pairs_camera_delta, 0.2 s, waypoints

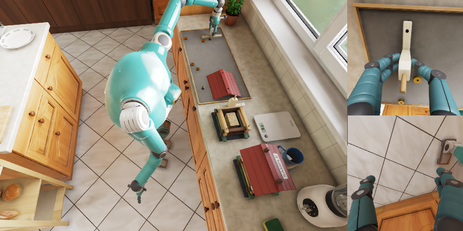R -229 554 1358, 1 50 87, 18 -85 49, 126, tips 0 -75 146, 12 74 147, -12 74 147. L 299 -640 1429, 0 47 88, 14 88 -46, 15, tips 0 17 146, 12 -16 147, -12 -15 147. Base. Camera 1866, 0 -50 -86

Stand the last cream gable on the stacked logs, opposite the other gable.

R: position x=+0 y=+0 z=+0 index index_x=+0 index_y=+0 index_z=+0 middle middle_x=+0 middle_y=+0 middle_z=+0 | L: position x=+0 y=+0 z=+0 grip=-15 thumb thumb_x=+0 thumb_y=-23 thumb_z=-12 index index_x=+0 index_y=+18 index_z=-8 middle middle_x=+0 middle_y=+17 middle_z=-8
